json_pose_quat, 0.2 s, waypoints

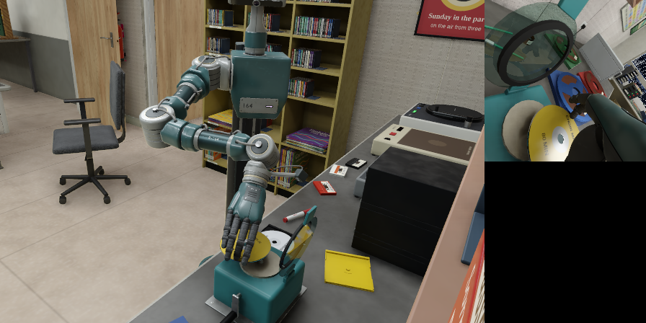R 661 -62 147, 7 -18 -98, 97 -21 10, 96, tips 16 -23 117, 23 121 117, 4 97 126, -14 121 116, -28 113 96. Camera 1346 -143 662, -91 8 -41, 7 100 5
{"arm": {"position": [0.661, -0.062, 0.147], "rotation": [0.092, 0.776, 0.623, -0.031], "gripper": 0.096, "thumb": [0.016, -0.023, 0.117], "index": [0.023, 0.121, 0.117], "middle": [0.004, 0.097, 0.126], "ring": [-0.014, 0.121, 0.116], "little": [-0.028, 0.113, 0.096]}}

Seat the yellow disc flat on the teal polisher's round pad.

{"arm": {"position": [0.667, -0.047, 0.143], "rotation": [0.094, 0.775, 0.624, -0.033], "thumb": [0.015, -0.020, 0.118], "middle": [0.004, 0.087, 0.126], "little": [-0.029, 0.113, 0.096]}}
